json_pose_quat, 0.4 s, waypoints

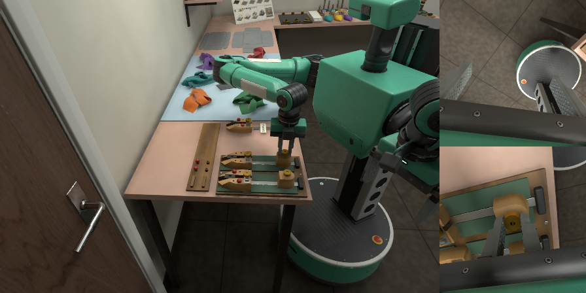R 395 26 899, 1 1 -100, -86 52 0, 22. L 398 399 1058, 0 0 -100, 0 -100 0, 110. Base. Camera 828 599 1492, -25 -74 -63, -93 37 -7
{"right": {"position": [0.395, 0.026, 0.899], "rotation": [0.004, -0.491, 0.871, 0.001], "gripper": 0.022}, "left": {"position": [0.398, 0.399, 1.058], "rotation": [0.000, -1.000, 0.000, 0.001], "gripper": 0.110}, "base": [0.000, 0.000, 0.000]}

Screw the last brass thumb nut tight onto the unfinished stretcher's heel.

{"right": {"position": [0.394, 0.026, 0.896], "rotation": [0.004, -0.036, 0.999, 0.000], "gripper": 0.000}, "left": {"rotation": [0.001, -1.000, 0.000, 0.001]}}
